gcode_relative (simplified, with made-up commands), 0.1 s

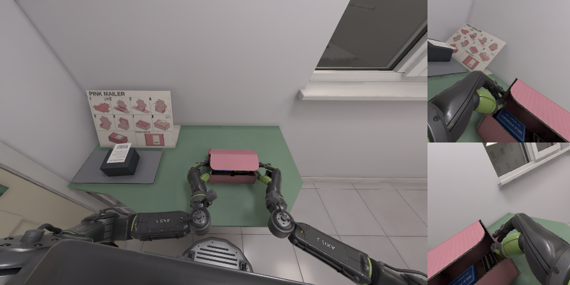R 443 -125 885, 72 60 -34, 69 -69 23, 10, tips 16 31 125, 23 58 128, 6 54 125, -10 43 56, -22 41 51. L 417 83 888, 87 -36 -33, -44 -87 -23, 3, tips 18 -36 125, 25 -57 127, 6 -51 125, -10 -43 56, -22 -42 51. Base. Head 9 49. Camera 98 11 1405, 65 10 -75, 15 -99 0

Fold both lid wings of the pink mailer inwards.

T1 G91 G1 X-0.3 Y0.0 Z0.3 A0.0 B0.0 C0.0 S52.7
T1 M100 (thumb) -0.3 -12.7 -0.6
T1 M100 (index) -0.1 12.2 -0.9
T1 M100 (middle) 0.0 11.4 0.0
T1 M100 (ring) 0.0 -0.6 2.1
T1 M100 (little) 0.0 -0.1 1.6
T2 G91 G1 X0.0 Y0.0 Z0.0 A0.0 B0.0 C0.0 S0.0
T2 M100 (index) 0.6 -1.1 -0.1
